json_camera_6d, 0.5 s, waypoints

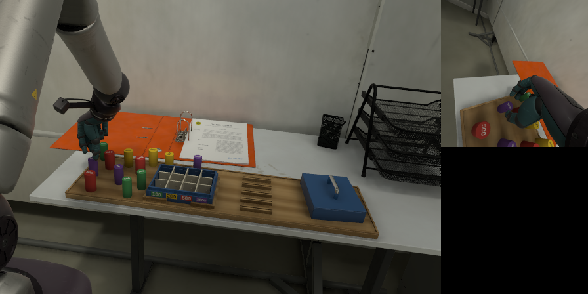R -336 12 944, -8 89 44, -63 -39 68, 34, tips 15 23 124, 24 71 126, 6 72 125, -10 40 66, -21 39 59. Base. Camera 538, 8 -89 -44
{"arm": {"position": [-0.336, 0.012, 0.944], "rotation": [-0.776, 0.219, -0.592, -0.625, -0.391, 0.676], "gripper": 0.034, "thumb": [0.015, 0.023, 0.124], "index": [0.024, 0.071, 0.126], "middle": [0.006, 0.072, 0.125], "ring": [-0.010, 0.040, 0.066], "little": [-0.021, 0.039, 0.059]}, "base": [0.000, 0.000, 0.000]}

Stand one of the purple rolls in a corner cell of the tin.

{"arm": {"position": [-0.337, 0.032, 0.954], "rotation": [-0.776, 0.220, -0.592, -0.626, -0.391, 0.675], "gripper": 0.034, "thumb": [0.015, 0.023, 0.124], "index": [0.024, 0.071, 0.126], "middle": [0.006, 0.071, 0.125], "ring": [-0.010, 0.040, 0.066], "little": [-0.021, 0.039, 0.060]}, "base": [0.000, 0.000, 0.000]}
